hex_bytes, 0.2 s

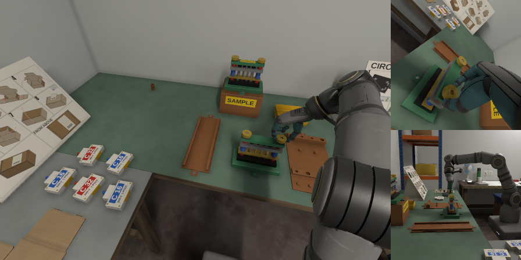R 264 410 399, 0 100 0, -94 0 35, 14, tips 12 20 105, 13 57 105, 5 37 62. Base. Camera 1345, 0 69 73, 100 0 0

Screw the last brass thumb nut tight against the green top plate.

7F87F380980D7FED15FFF80682E7F18077D47F18008017F0800800800
